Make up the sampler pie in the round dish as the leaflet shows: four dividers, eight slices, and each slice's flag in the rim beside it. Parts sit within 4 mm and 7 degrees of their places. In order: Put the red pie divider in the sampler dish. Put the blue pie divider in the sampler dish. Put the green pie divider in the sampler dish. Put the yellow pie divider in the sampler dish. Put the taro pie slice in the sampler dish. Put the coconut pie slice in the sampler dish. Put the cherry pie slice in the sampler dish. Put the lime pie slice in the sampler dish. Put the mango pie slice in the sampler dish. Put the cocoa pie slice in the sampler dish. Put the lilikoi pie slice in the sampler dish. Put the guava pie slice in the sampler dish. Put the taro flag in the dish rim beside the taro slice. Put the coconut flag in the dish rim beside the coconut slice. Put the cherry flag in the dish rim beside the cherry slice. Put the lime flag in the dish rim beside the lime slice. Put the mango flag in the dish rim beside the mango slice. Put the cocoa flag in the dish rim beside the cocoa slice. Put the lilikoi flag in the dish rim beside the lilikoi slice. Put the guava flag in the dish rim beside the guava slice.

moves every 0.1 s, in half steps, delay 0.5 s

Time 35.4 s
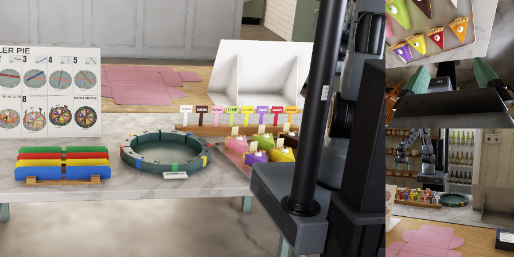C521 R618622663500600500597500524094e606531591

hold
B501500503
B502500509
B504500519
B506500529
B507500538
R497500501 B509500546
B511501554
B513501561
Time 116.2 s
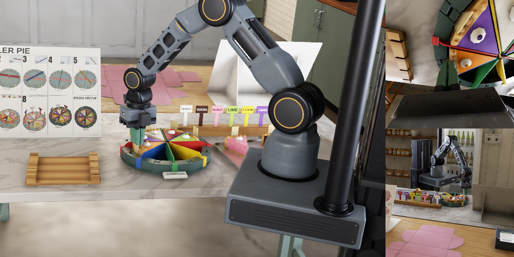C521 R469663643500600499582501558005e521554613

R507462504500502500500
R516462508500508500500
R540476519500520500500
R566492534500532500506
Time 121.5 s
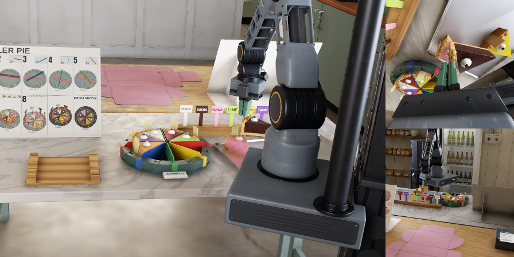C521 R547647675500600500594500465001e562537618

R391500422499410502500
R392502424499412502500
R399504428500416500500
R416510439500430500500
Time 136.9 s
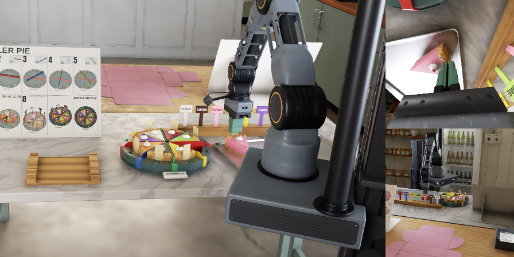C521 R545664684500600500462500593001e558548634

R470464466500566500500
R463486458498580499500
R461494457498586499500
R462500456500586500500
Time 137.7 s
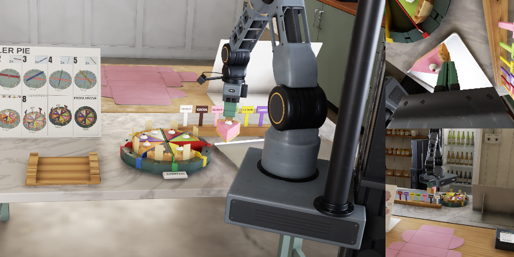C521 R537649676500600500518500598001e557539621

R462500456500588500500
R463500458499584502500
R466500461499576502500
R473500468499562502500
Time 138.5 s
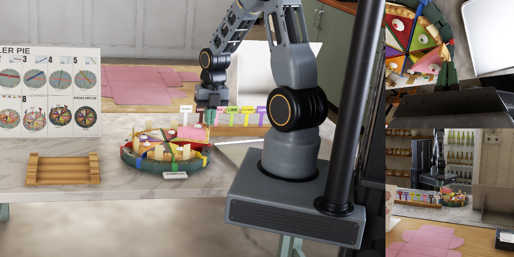C521 R521649657500600500599500512001e552536612

hold
hold
hold
hold
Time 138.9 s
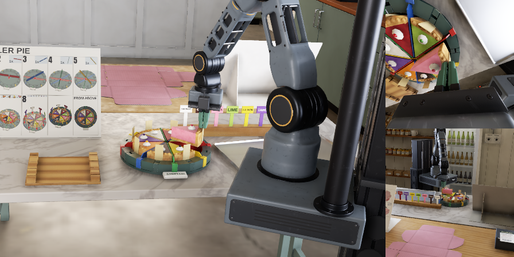C521 R517651653500600500599500484001e550536610

R500502500
R500506500
R500512500
R500518500
R501528498
R501532498
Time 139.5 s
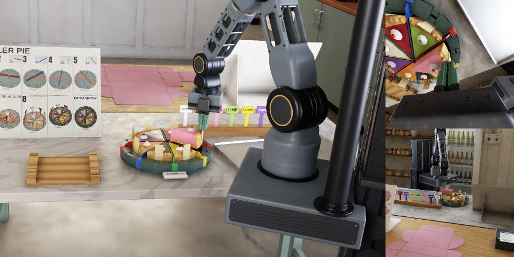C521 R517652653500600500599500484001e550537611

R498532499
R497530501
R497524501
R497516501500500500515
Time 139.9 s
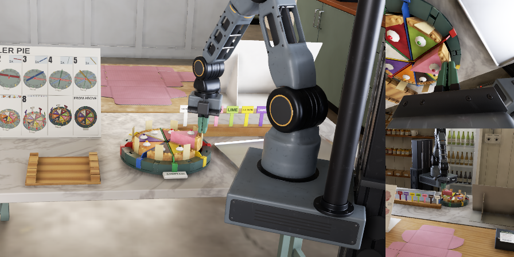C521 R517655653500600500599500484001e548538613

hold
hold
hold
hold
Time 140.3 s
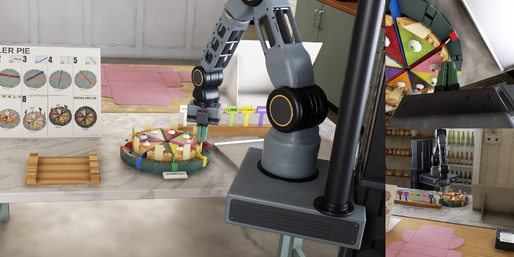C521 R517662653500600500599500484001e545541617

hold
R500498500
R502484501
R502468504500498500500
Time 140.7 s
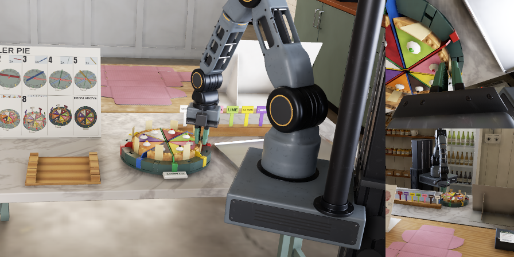C521 R517663653500600500599500484016e544542618

R512444515500488500500
R525430531500474500506
R548444558500452500500
R564470581500432500500
R574490598500420500500
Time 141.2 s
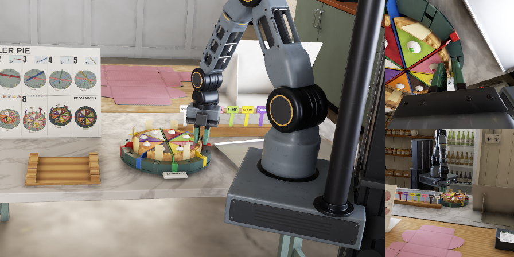C521 R517662653500600500599500484016e544541618

R581498602501414498500
R586502603501412498500
R583502603501412498500
R584502604501412498500
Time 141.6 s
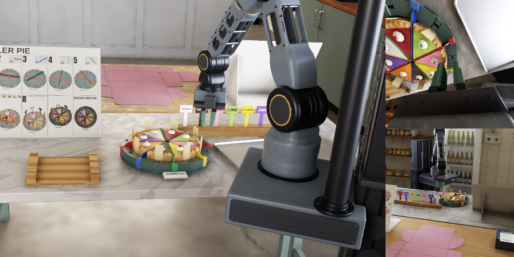C521 R520651658499600500600501497016e552537613

R583502603501412498500
R584504604501412498500
R581504602501414498500
R572502591501424498500
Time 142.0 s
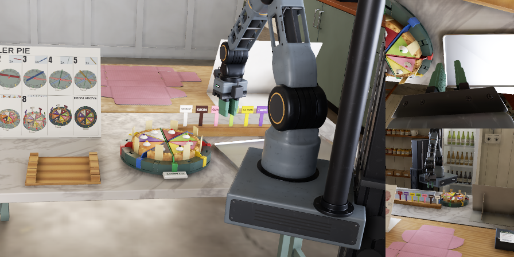C521 R539648681499600500580501560022e558540623

R558502575500436500500
R539502550500458500500
R521504526503478499500
R508502510503492499500
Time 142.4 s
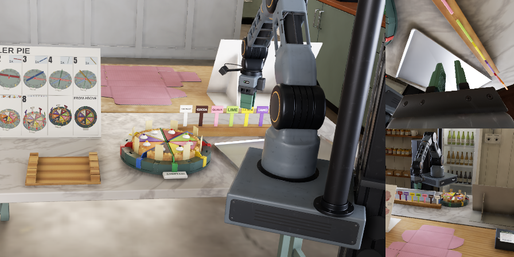C521 R556648703500600500527500596022e564549636

hold
R500500500500500500500
hold
R500500500
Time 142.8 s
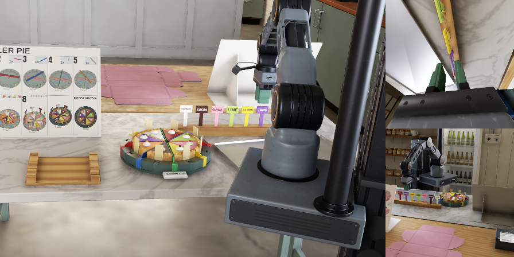C521 R568648718500600499483501599022e570558645

hold
hold
hold
R500510500
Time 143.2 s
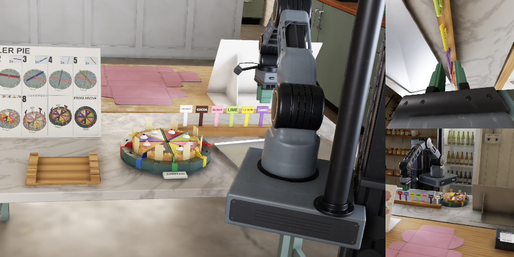C521 R570648720500600500477500597022e570559646

R500520500
R500530500
R500532500500500500492
R500528500
R500522500500500500478
R500512500
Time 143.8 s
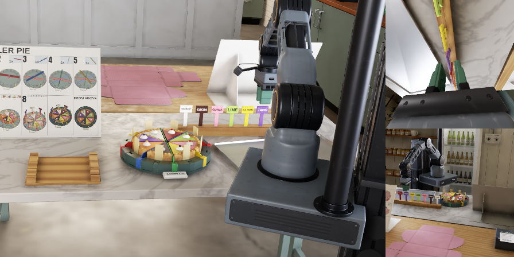C521 R570650720500600500477500597022e570559646

hold
hold
R500496500
R500484500
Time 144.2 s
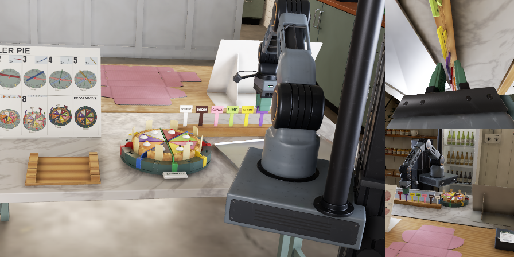C521 R570655720500600500477500597022e570562648

R500468500
R500434500
R500404500
R497392501
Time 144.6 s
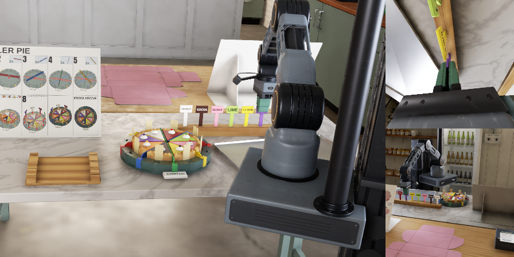C521 R570657720500600500477500597003e570563649

R494406498500498500500
R476438489500492500500
R455466477500486500500
R425488462498478499500
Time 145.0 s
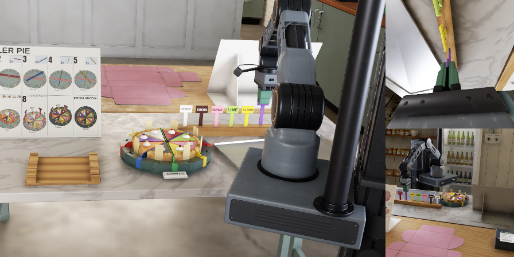C521 R570650720500600500477500597003e570560646

R399496450498470499500
R387500442500466500500
R386500441499464502500
R382500439499464502500
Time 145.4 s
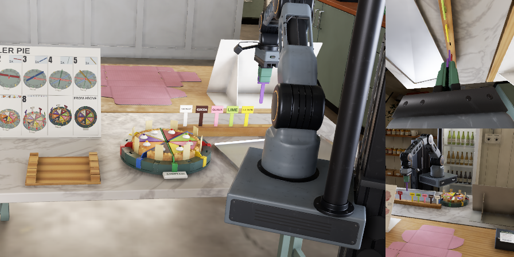C521 R566630718500600501473499596003e569552640

R380500439499464502500
R382500439500464500500
R384500440500464500500
R384500440499466502500
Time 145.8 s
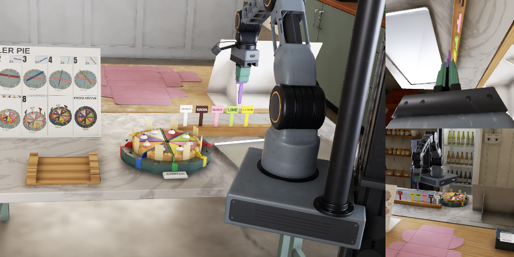C521 R545629708500600501453500588003e562546633

R383500441499466502500
R380500439499464502500
R382500439500464500500
R382500439500464500500
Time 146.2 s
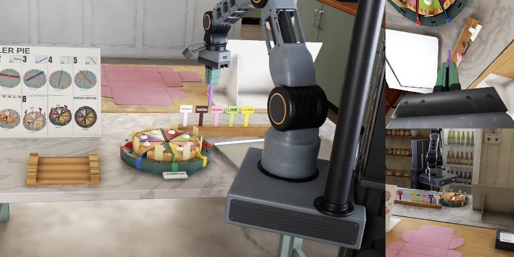C521 R520629694500600501431500572003e553543626

R382502439499464502500
R387506442499466502500
R397516449499468502500
R418540460500474500500
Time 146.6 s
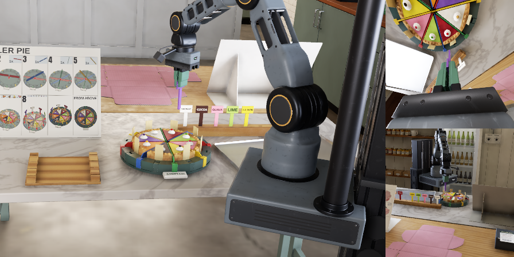C521 R495629682500600500415500552003e543544621

R441564470500482500500
R468574483499490502500
R486568493
R497548498
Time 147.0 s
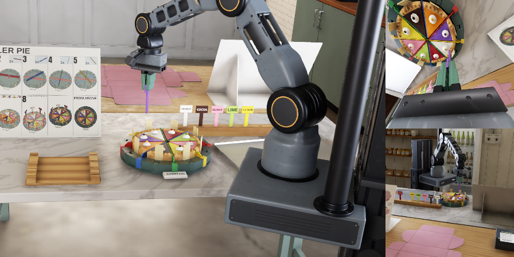C521 R473629670500600500405500531003e532548618

R500526500
hold
R501502503
hold
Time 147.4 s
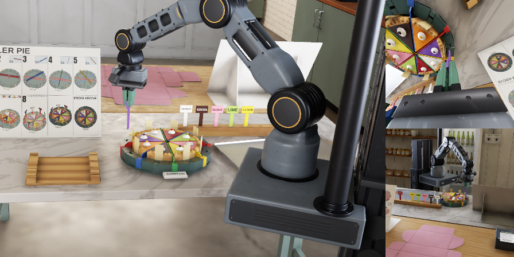C521 R460641663500600500401500517003e522556619

hold
hold
hold
hold
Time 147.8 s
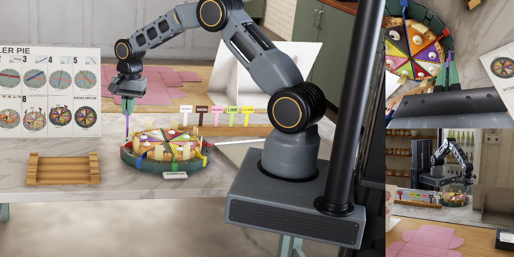C521 R459647663500600500401500517003e520559620

R502502501
R501504503
R501510503
R500516500
R500522500
R500526500
R500526500
R500524500
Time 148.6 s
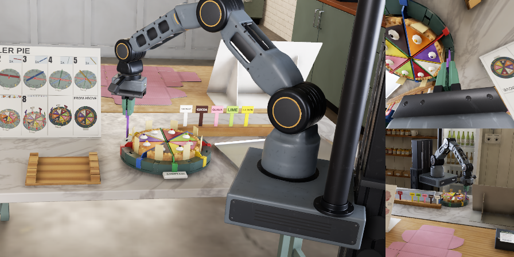C521 R460648663500600500401500517003e520559620

R500518500
R500512500500500500513
R500506500
hold
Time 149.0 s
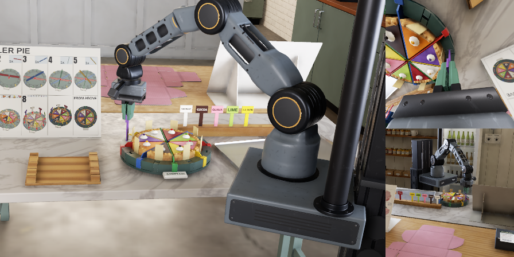C521 R459652664500600499401500517003e519561621

hold
R500496500
R500484500
R500470500
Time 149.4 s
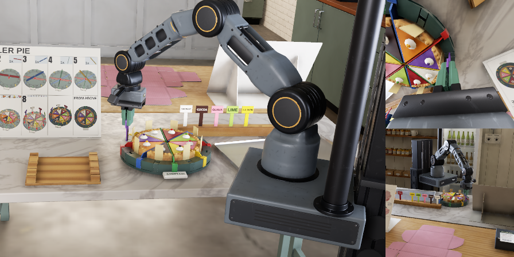C521 R459656664500600500401500517003e518563622

R503462502500502500500
R509462508500506500500
R524476525500520500500
R545490544500534500506
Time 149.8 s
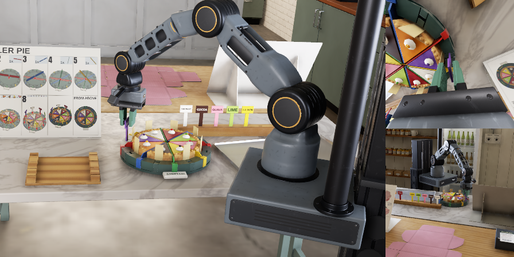C521 R459656664500600500401500517016e518563622

R567500566500550500500
R583500581500564500500
R590500589500570500500
R593500591500572500500
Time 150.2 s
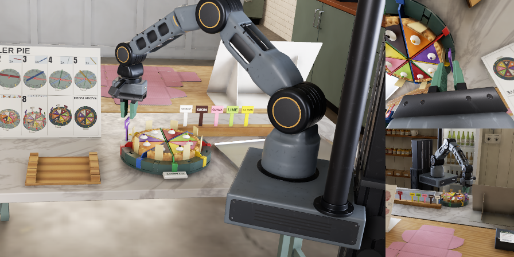C521 R460650664500600500402500518016e520559621

R593500591501572498500
R590500589501570498500
R582500579500562500500
R568502564500550500500
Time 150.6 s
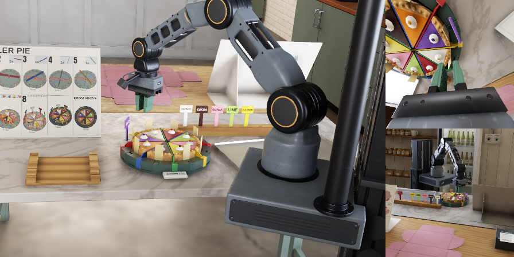C521 R471648675499600500411500546016e527558626

R543502543501534498500
R523500523501518498500
hold
R502500501
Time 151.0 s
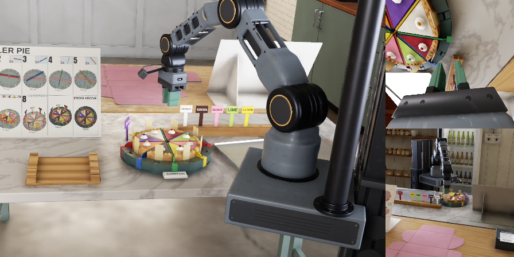C521 R491648694500600500447500585022e535559635

R498500499500500500500
hold
R500500500
hold
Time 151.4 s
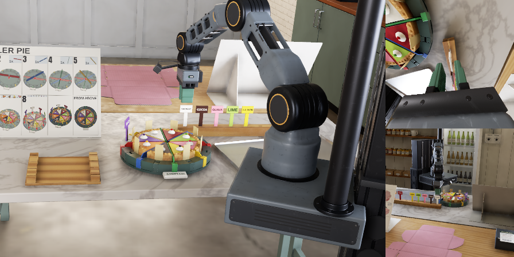C521 R503648707500600500478500598022e540562640

hold
R500510500
R501520498
R501528498
R500532500500500500492
R500530500
R500522500500500500478
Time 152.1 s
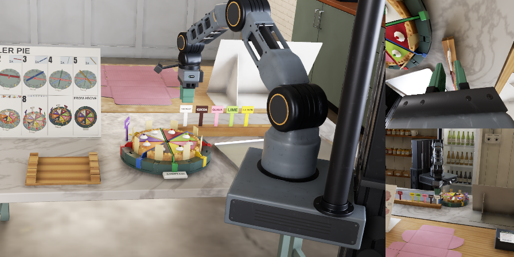C521 R504648707500600500479500598022e540562640

R500510500
hold
hold
R500498500
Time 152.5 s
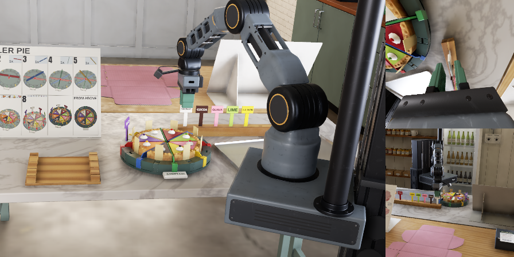C521 R504653707500600500479500598022e539564642

R500484500
R500468500
R498452499
R497444498
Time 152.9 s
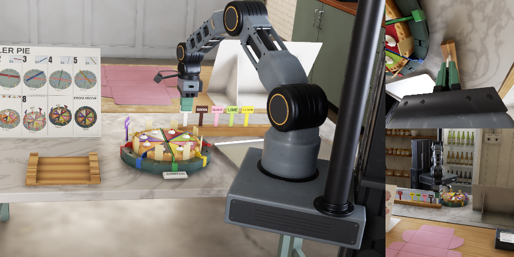C521 R504657707500600500479500598003e539566643

R485460490500494500500
R469484477500488500500
R442496457500480500500
R419498441500470500500
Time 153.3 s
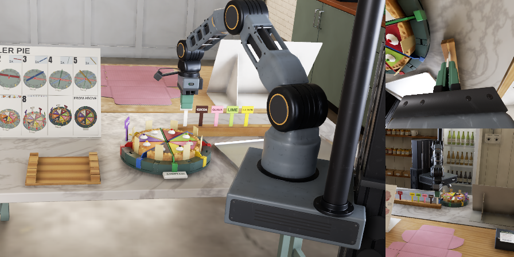C521 R504654707500600500479500598003e539564642

R406500432500466500500
R405502430500466500500
R418500439500470500500
R437502453500476500500
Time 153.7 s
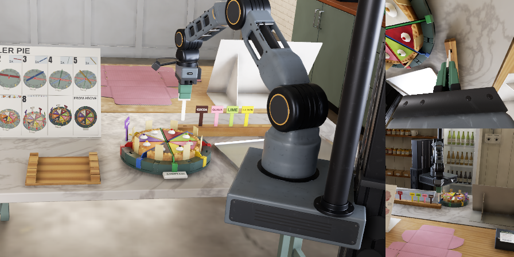C521 R500646704500600500474500597003e539560638

R461508472499486502500
R480512487499492502500
R495510497
R498504499
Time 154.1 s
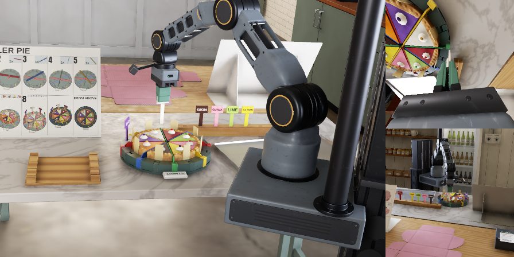C521 R482645691500600500453500588003e530560632

hold
hold
hold
hold
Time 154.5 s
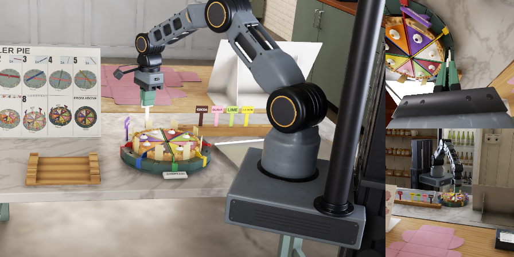C521 R472646684500600500443500582003e526561629

hold
R502502501
R502506501
R502512501
R500516500
R500522500
R500526500
R500526500
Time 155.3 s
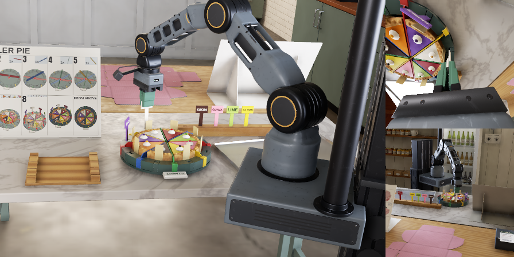C521 R472647684499600500442500581003e526561630

R500524500
R500518500
R500512500500500500513
hold
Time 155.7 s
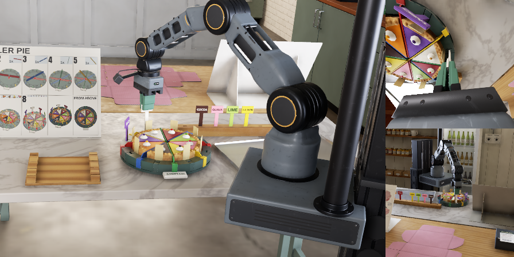C521 R472650684500600500442500581003e525563630

hold
hold
hold
hold
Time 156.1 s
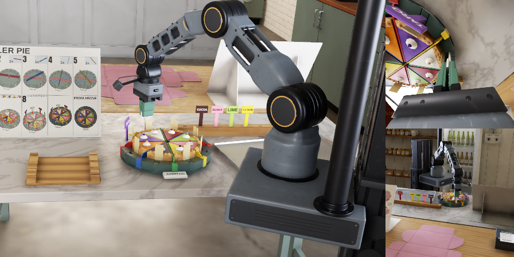C521 R472656684499600500442500581003e524565631

R500496500
R500484500
R500470500
R506462502
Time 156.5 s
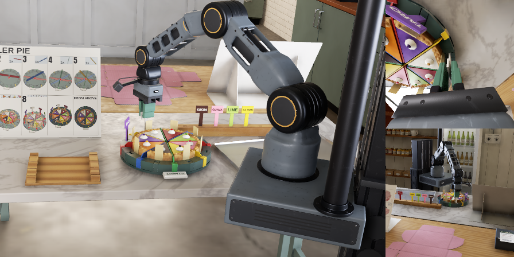C521 R472657684499600500442500581015e524565632

R516462506500502500500
R541478515500504500500
R567492525500508500506
R597498535500510500500
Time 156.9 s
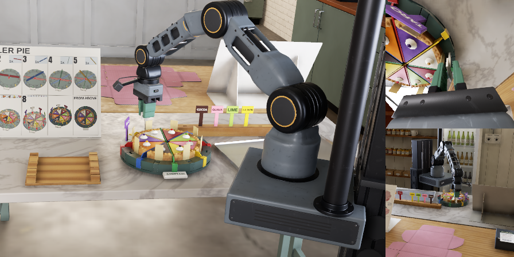C521 R472655684499600500442500581016e524565631

R610498540500510500500
R618500543500512500500
R621500542501514498500
R623500543501514498500
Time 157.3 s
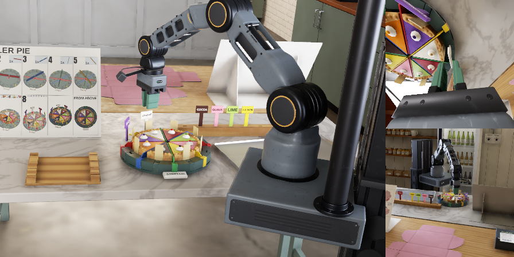C521 R476648685499600500443500582016e528560630

R621498542498512499500
R621500542498512499500
R620500544501512498500
R618500543501512498500
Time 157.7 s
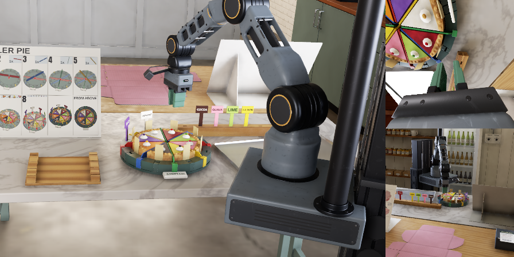C521 R499648693499600500450499586022e538555633

R618500543500512500500
R620500544500512500500
R623500543501512498500
R621500542499512497500
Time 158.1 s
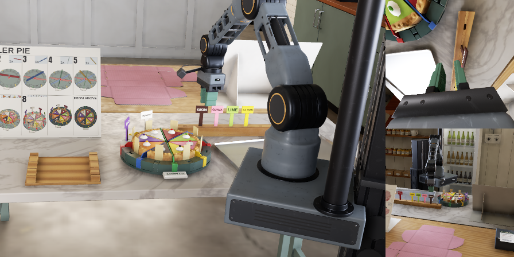C521 R525648702499600500458500591022e550553637

R615500540501512498500
R605502536500512500500
R584500529500510500500
R553500518
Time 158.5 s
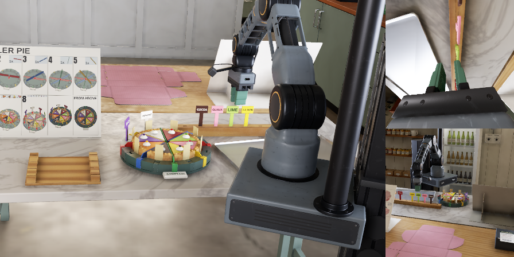C521 R550648711499600500467500594022e562554641

R528500509501502498500
R509502504
hold
hold
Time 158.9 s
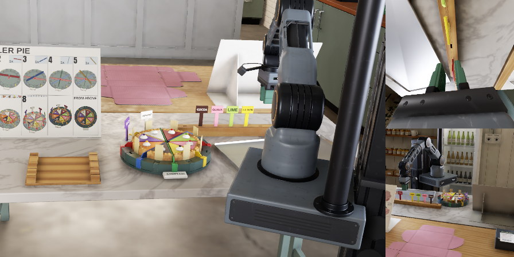C521 R575648720499600500475500597022e573559646

hold
hold
R500508500
R500520500
